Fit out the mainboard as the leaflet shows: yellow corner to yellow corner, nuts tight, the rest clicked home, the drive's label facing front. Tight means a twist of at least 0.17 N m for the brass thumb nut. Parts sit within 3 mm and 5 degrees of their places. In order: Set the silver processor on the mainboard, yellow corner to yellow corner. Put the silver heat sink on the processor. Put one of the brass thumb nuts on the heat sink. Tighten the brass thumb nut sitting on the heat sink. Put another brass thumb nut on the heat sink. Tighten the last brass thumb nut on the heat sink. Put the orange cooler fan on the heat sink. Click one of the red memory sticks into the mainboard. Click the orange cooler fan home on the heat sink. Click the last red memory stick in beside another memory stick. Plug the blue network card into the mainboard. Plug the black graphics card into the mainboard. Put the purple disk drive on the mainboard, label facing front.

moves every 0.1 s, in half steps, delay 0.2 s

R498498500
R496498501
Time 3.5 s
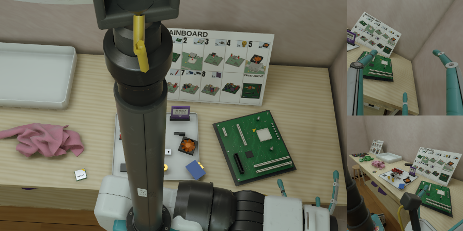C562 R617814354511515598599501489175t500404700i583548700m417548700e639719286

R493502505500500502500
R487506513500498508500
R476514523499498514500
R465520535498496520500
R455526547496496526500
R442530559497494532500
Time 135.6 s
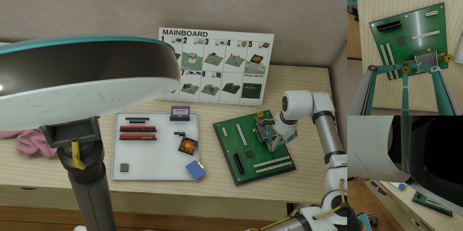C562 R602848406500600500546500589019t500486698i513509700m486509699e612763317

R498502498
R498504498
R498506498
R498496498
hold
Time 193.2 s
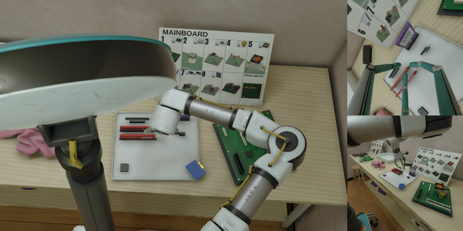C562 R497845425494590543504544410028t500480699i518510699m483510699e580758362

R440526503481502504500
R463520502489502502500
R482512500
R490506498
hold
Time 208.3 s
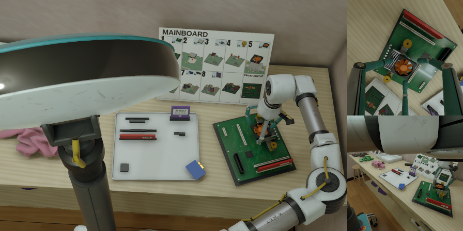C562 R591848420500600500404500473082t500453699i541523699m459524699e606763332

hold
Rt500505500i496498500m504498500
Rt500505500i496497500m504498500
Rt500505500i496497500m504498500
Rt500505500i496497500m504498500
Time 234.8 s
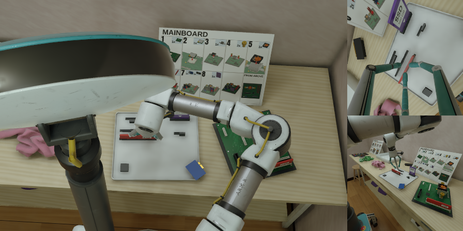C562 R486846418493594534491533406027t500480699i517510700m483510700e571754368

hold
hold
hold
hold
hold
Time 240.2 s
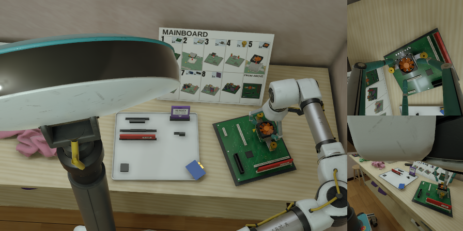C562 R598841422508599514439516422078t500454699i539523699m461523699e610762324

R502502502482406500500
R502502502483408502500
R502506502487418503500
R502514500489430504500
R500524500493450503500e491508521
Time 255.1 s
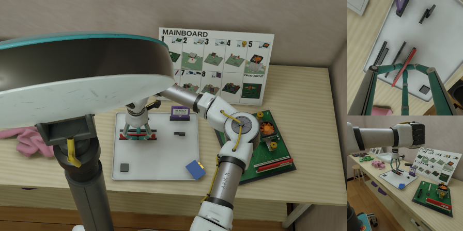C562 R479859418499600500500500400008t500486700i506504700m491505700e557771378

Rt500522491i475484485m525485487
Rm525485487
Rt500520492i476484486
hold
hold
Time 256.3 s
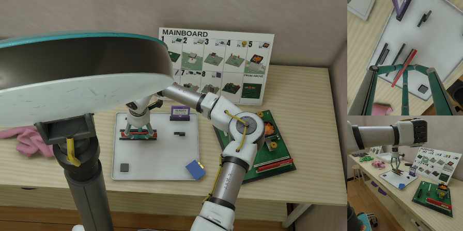C562 R482855418499600505501505400001t500489698i503504699m495503698e560769376

R622464460559494501500e644464389
R630468458556492498500e636472377
R634472459547492492500
R634476459536494486500
R636478461527496481500
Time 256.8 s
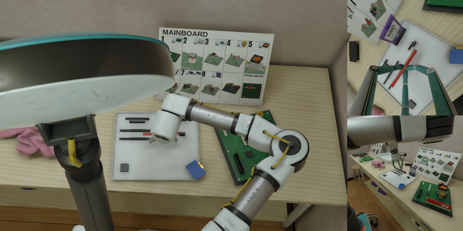C562 R504847414497592540505540408001t500489698i503504699m495503698e585761359

R637480465517496477500e583502377
R637482467512496476500e575504376
R637482467503498476500e567508376
R639484468499498477500e560518372
R638484470490498479500
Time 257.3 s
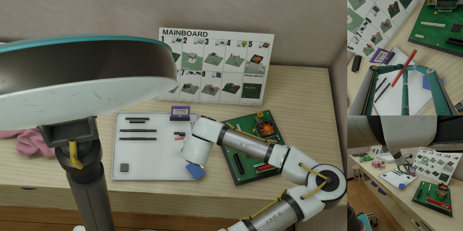C562 R530843409505584554514553416001t500489698i503504699m495504698e604760334

R640484470486498480500
R640486472479496483500
R642486472474496486500
R643488475466494494500
R643492477458494503500
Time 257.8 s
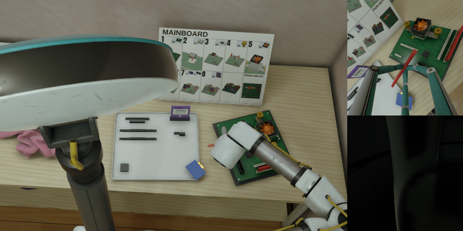C562 R562841402516586548523544413001t500489698i503504699m495504698e614764310

R642496479450494513500
R637502482444492520500
R620512484448492523500
R599524488454492520500
R570534491468494515500
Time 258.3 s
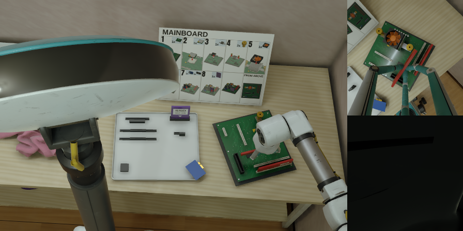C562 R591841396510598519526516405001t500489698i503504699m495503698e617768299

R544542494479498510500
R523538497489498504500e498496516
R509532496496500501500e498496508
Re500496502
R498508498
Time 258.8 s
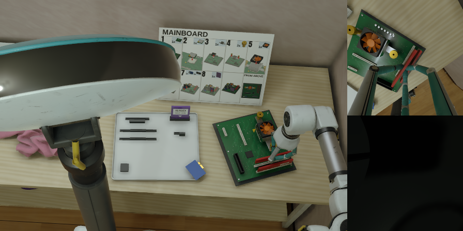C562 R602849393500600500528500404001t500489698i503504699m495503698e616769305

hold
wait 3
R498498500
R500500500502496500500t500519493i475484485
R502504500504494499500
R504506499506494499500i476484486
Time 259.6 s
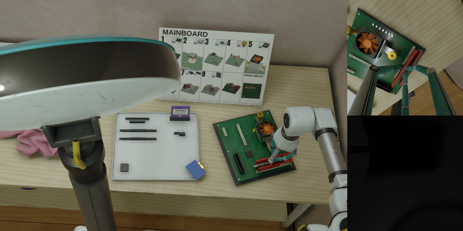C562 R602851393500600500528500404001t500489698i503504699m495503698e616768305

R502506498504494499500
R500506498
R498504500
R498504500
R498504498
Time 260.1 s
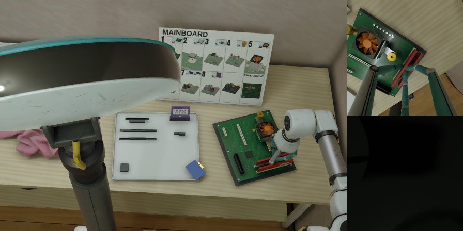C562 R603853394500600502531502405001t500489698i503504699m495503698e616769304

R498504498
R498504498
R498504498
R498504498
R498504498
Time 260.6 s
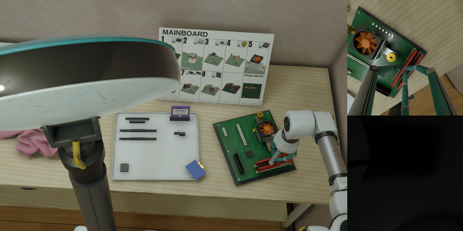C562 R603854394500600502532502405001t500489698i503504699m495503698e616769304

R498504498
R498506498
R498508498
R498508498
R498510498
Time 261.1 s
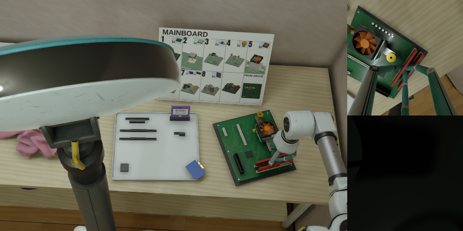C562 R603855394500600503532502405001t500489698i503504699m495503698e616770304

R498512498
R498498498
hold
hold
hold
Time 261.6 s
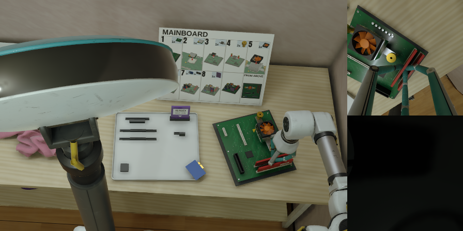C562 R603855394500600502531502405001t500489698i503503699m495503698e616770305

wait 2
R499496496
R501498496502500500500
R503500497
hold
R502502498
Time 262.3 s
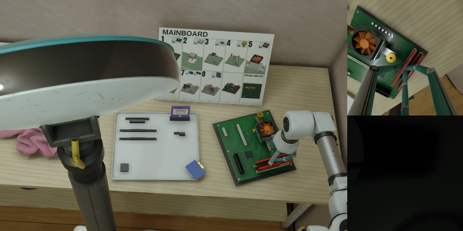C562 R603855394500600502531502405001t500489699i502503699m495503698e616770304

R500502498
R499502496
R497502495
R495500495
hold
R495500495
R495502493
R498500491
R500500492
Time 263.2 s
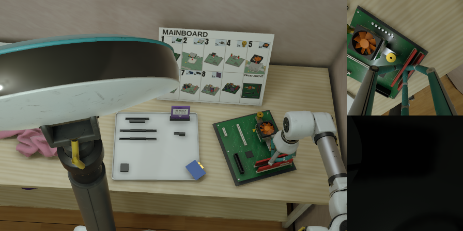C562 R603855394500600503531503405001t500488699i503503699m495503698e616770304

R501500494
R503500495t500521492
R503500497
R502500500
R500500502
R498502502
R496500501
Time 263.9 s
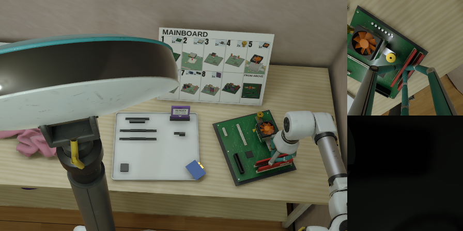C562 R603855394500600503531502405001t500488699i503503698m495502698e616770304

hold
R494500499
R497500497
R499500496
hold
R499498496
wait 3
R498500498
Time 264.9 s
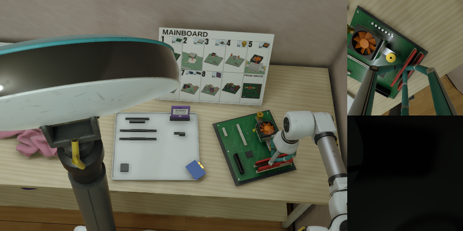C562 R603855394500600503531502405001t500488699i503503698m495502698e616770304

R498504498
R498506498
R498508498
R498510498
hold
R500512498
R498498500500500500500
R498498498
hold
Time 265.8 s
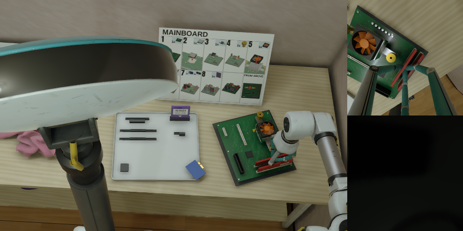C562 R603855394500600503531502405001t500488699i503503698m495503698e616770304

hold
hold
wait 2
R497502495503500495500
R497504495504500491500
R497506495
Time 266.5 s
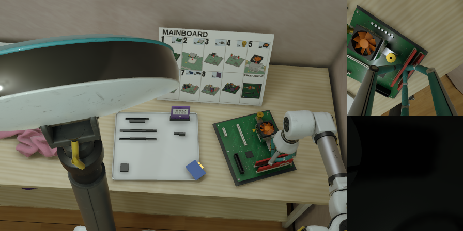C562 R603855394500600502531502405001t500488699i503503698m495502698e616770304

hold
R500508498499500506500
R504510499496498516500
R504510499496498516500
hold
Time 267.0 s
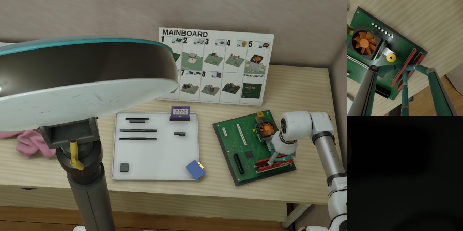C562 R603855394502600503531502405001t500488699i503503698m495502698e616770304

R501508494506500501500
R497508493512500494500
R498508491512500494500
R499510494
R498510498499500496500
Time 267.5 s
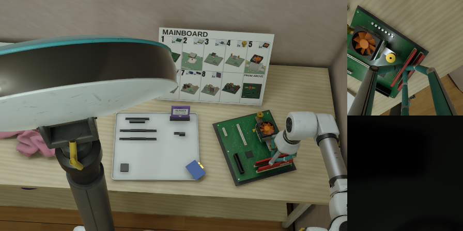C562 R603855394498600504531504405001t500488699i503503699m495502698e616771303

R498510502487500495500
R498510502487498495500
hold
R499508496500498498500t500521492
R499508494508500500500
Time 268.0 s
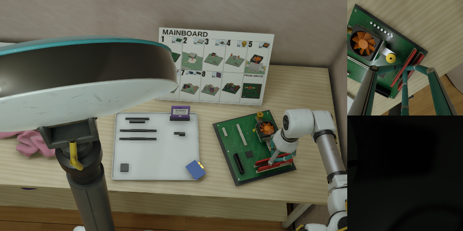C562 R603855394500600500531500405001t500488699i503503698m495502698e616770306

hold
hold
R499510496
hold
R499510496504498501500
hold
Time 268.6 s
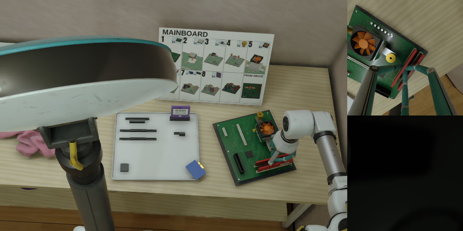C562 R603855394500600501531501405001t500488699i503503698m496503698e616770305

hold
hold
R498500498502500500500
R499502496502498498500t500516494i482488490m519489491
R499502496504498499500t500505498i494496497m506496497
Rt500499500i501500500m499500500
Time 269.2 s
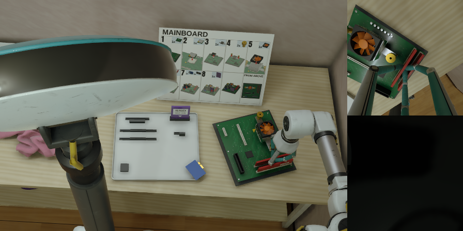C562 R603855394500600501530501405001t500488699i503503698m495503698e616770305

Rt500499500i501501500m499501500
Rt500499500i502501500m498502500
Rt500498500i502502500m497502500
Ri503502500
Rm496503500
Rt500501500
Rt500503500i504502501m494503500
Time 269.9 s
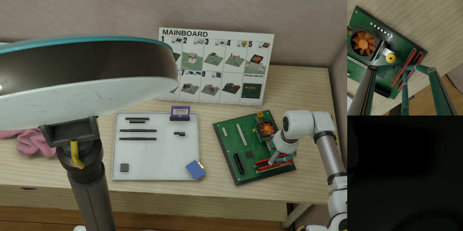C562 R603855394501600502530501405005t500485699i504504698m495503698e616770305

Ri505503501m494503500
R499494496
R497484493i506503502m493504501
R495470493506500499500i507503502
R490458492509504498500t500501499
R479452491513510495500t500502499i502502501
R469454491521520490500t500500499i501502500m497504501
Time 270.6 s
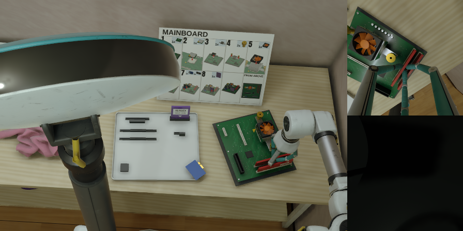C562 R604853394501600503530502405012t500486699i509506699m489505698e616770304

R454462488532530485500t500492501i509505500m493505501
R442470485541540483500t500485501i514507500m489507501
R428478484549548482500t500482501i517509500m486508500
R420484484554554488500t500482500i516509500m485508500
R411488486551562499500t500487500i512506500m488506500
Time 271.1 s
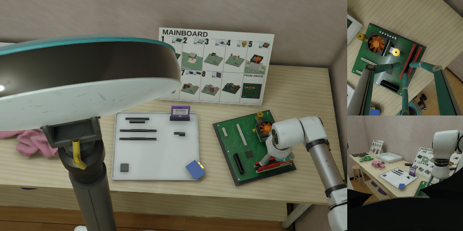C562 R597846393512597520514519403036t500476699i521513700m479513700e617771295

R403492486548566513500
R396496487539572527500
R390500488532576538500m499501500
R388500489522580546500e497480557
R384502488515582551500e494474570
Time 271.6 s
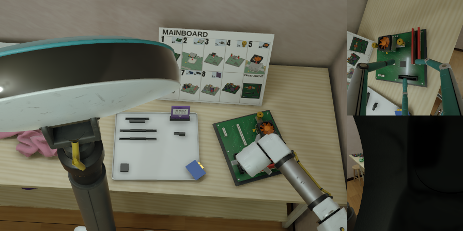C562 R580844391523588543471548417067t500460699i535520699m465520699e617773290

R383504490509582553500e490472580
R385508491502584554500e485478587
R385512491499584549500e478480600
R385516493496586544500e471484610
R389522493496584538500e459488618
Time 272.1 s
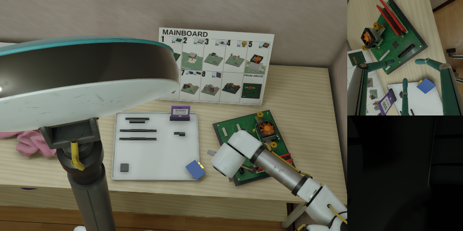C562 R557845390516591540419534453068t500460699i535520699m465520699e616768306

R395528493495580530500
R410534492495568521500
R428534494496554516500
R450530495498538510500
R470524495501522506500
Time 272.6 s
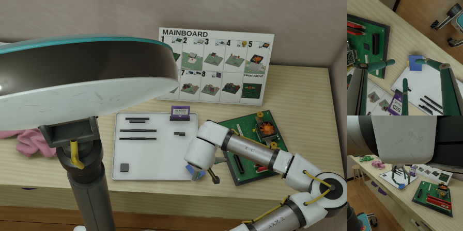C562 R537851388514595529401513503068t500460699i535520699m465520699e607765330

R484514496
hold
R496502499500502500500
hold
hold
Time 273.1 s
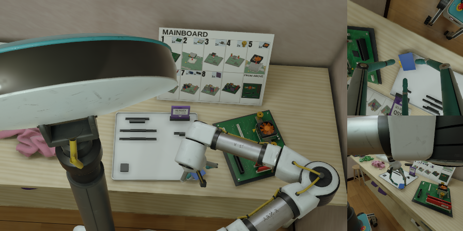C562 R532855387514595527402510516068t500460699i535520699m465520699e603767338

hold
R498500502493500503500
R499502504483500504500
R500508510470500506500
R499512514461500508500
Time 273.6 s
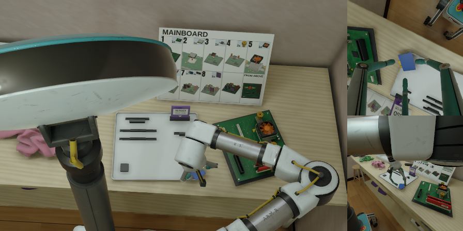C562 R532856387514596525402510516068t500460699i535520699m465520699e603767339

R499518514461500508500e489512520
R497520512467500509500e487512520
R499518506478500505500
R497514503487500503500
R498508502
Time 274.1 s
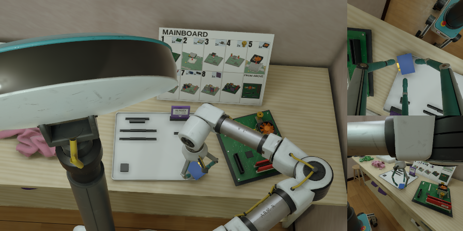C562 R532859388509599504401509514068t500460699i535520699m465520699e600769343

hold
hold
Rt500503500i497499500m502499500
Rt500508500i493496500m507496500
Rt500512500i490494500m510494500
Rt500512500i490494500m510494500
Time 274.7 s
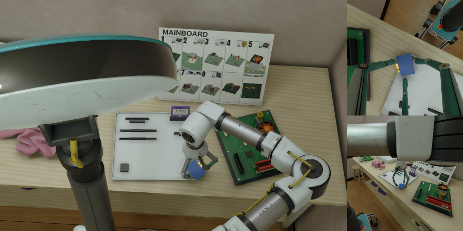C562 R531861389508600498401508514067t500460699i535520700m465520699e599770344

Rt500503499i496498499m504498499
Rt500504499i492495498m507496498
hold
Rt500507499i491494498m506496499
Ri491494498m508496499
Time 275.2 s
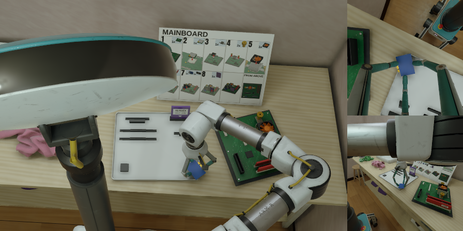C562 R531861389508600498401508514046t500471699i526515699m475515699e599770344

Rt500508498i491494498m509495498
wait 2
R500494498
R500484498
R502470498502500498500
R504456501506496499500
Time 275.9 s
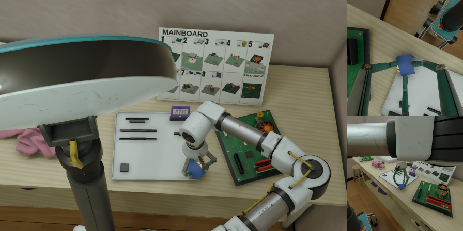C562 R531861389508600498401508514044t500472699i524514699m476514699e600770344

R514446503513490499500
R527442506519482498500
R547442511530472494500
R566444517541462491500
R583448523545454483500
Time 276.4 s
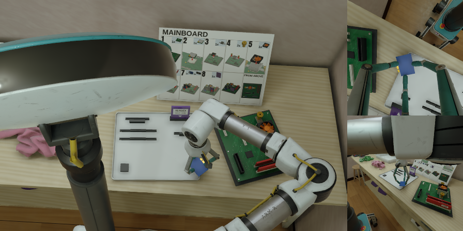C562 R534853390508600504401508510044t500472699i524515699m476515699e602767340

R598452528544448477500
R609454537534442469500e545506383
R617458543524440464500e535508391
R622462548508438463500e526508414
R626464551496438464500e516508436
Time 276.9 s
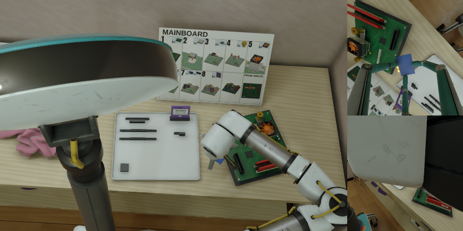C562 R549844396511594531402517486044t500472699i524515699m476515699e612766319

R625468553482438471500e511502461
R623472552471440481500
R616478551462442494500
R606484548456446506500
R592492545455450519500
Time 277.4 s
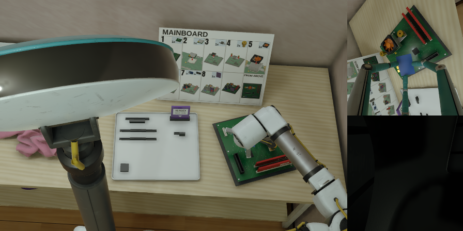C562 R576836407515592537425535443044t500472699i524515699m476515699e615767307

R581500541455456525500
R562510533464464525500
R546516525473474521500
R528518514482484514500
R515516505490490508500
